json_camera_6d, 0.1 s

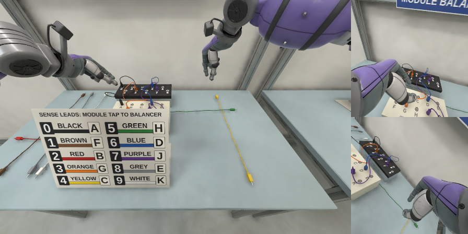R 130 -162 462, 11 75 65, -26 -61 75, 12, tips 15 28 124, 15 66 125, 6 43 74, -10 40 66. L -226 -135 430, 55 31 77, 50 62 -60, 16, tips 15 -25 125, 15 -68 125, 6 -43 74, -10 -40 66. Base. Head 0 46. Camera 512, 0 -70 -72
{"right": {"position": [0.130, -0.162, 0.462], "rotation": [-0.959, 0.254, -0.124, -0.260, -0.614, 0.746], "gripper": 0.012, "thumb": [0.015, 0.028, 0.124], "index": [0.015, 0.066, 0.125], "middle": [0.006, 0.043, 0.074], "ring": [-0.010, 0.040, 0.066]}, "left": {"position": [-0.226, -0.135, 0.430], "rotation": [0.663, -0.725, -0.187, 0.504, 0.617, -0.605], "gripper": 0.016, "thumb": [0.015, -0.025, 0.125], "index": [0.015, -0.068, 0.125], "middle": [0.006, -0.043, 0.074], "ring": [-0.010, -0.040, 0.066]}, "base": [0.000, 0.000, 0.000], "head": [0.001, 0.799]}

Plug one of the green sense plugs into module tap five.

{"right": {"position": [0.141, -0.160, 0.472], "rotation": [-0.958, 0.273, -0.085, -0.243, -0.619, 0.747], "gripper": 0.012, "thumb": [0.016, 0.028, 0.124], "index": [0.016, 0.066, 0.125], "middle": [0.006, 0.043, 0.074], "ring": [-0.010, 0.041, 0.065]}, "left": {"position": [-0.226, -0.135, 0.426], "rotation": [0.663, -0.725, -0.187, 0.504, 0.617, -0.605], "gripper": 0.015, "thumb": [0.015, -0.025, 0.124], "index": [0.015, -0.068, 0.125], "middle": [0.006, -0.043, 0.074], "ring": [-0.010, -0.040, 0.066]}, "base": [0.000, 0.000, 0.000], "head": [0.001, 0.799]}
